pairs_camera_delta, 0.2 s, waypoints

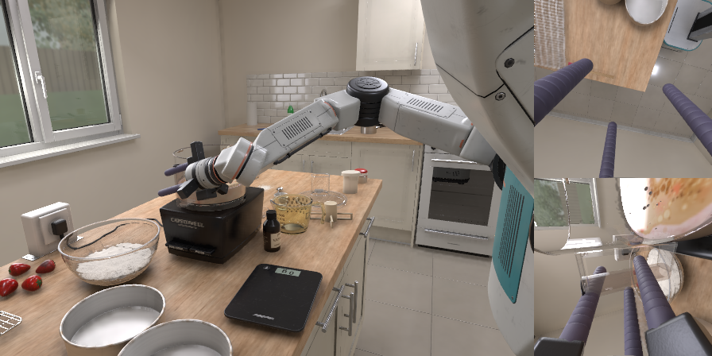R -238 19 872, -79 21 58, 61 45 65, 49. L -314 4 202, 5 91 42, 100 -7 1, 116. Camera 1388, -2 -96 -27

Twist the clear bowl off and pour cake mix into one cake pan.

R: position x=+40 y=+5 z=-20 rotation rx=+1.5 ry=-16.9 rz=-5.8 grip=-2 | L: position x=+0 y=+0 z=+0 rotation rx=-0.3 ry=-0.6 rz=-0.4
